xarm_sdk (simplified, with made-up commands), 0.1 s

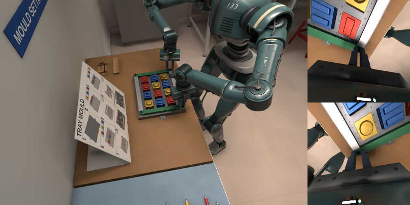R 328 -109 51, 0 0 -100, 87 -50 0, 18. L 400 165 51, -1 0 -100, -100 7 1, 8. Base. Camera 750 720 832, -22 -61 -76, -91 41 -6
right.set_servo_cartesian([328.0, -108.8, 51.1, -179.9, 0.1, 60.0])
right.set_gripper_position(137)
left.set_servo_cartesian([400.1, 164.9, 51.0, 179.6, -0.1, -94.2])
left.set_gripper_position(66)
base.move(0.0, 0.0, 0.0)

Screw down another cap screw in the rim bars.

right.set_servo_cartesian([327.8, -109.0, 51.2, -179.9, 0.1, 88.5])
left.set_servo_cartesian([400.2, 163.9, 51.1, 179.9, -0.5, -121.9])
left.set_gripper_position(0)
base.move(0.2, 0.1, 0.0)
